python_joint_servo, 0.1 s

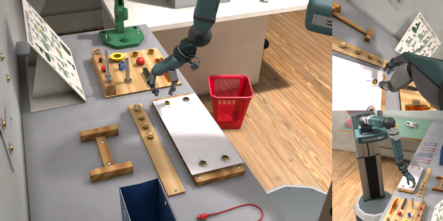R joints -29 72 98 -27 0, 528 280 54, 0 0 -100, 87 49 0, 32, tips 15 24 124, 24 70 125, 6 70 125. Torso joints 873. Base. Camera -135 1216 811, 46 -66 -59, -82 -57 0
arm.servo_j([-0.511, 1.256, 1.713, -0.470, 0.002])
arm.gripper.move(0.032)
arm.move_thumb(0.015, 0.024, 0.124)
arm.move_index(0.024, 0.070, 0.125)
arm.move_middle(0.006, 0.070, 0.125)
torso.move(0.873)
base.move(0.000, 0.000, 0.000)

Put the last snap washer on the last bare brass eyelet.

arm.servo_j([-0.533, 1.303, 1.543, -0.351, 0.002])
arm.move_thumb(0.015, 0.023, 0.124)
arm.move_index(0.024, 0.071, 0.125)
